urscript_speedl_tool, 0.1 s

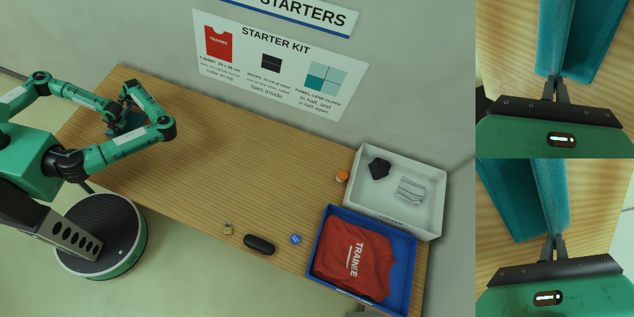R -588 1397 1107, -35 93 15, -88 -38 29, 8. L -640 1400 946, -29 95 12, 90 32 -31, 7. Base. Camera 2303, 2 88 48, 100 -3 0

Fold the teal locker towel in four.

speedl(in_tool([0.000, 0.000, 0.000, 0.00, 0.00, 0.00]), a=5) # right
rq_move(244) # right
speedl(in_tool([0.003, 0.005, 0.003, 0.00, 0.00, 0.00]), a=5) # left
rq_move(245) # left
set_base([0.000, 0.000, 0.00])
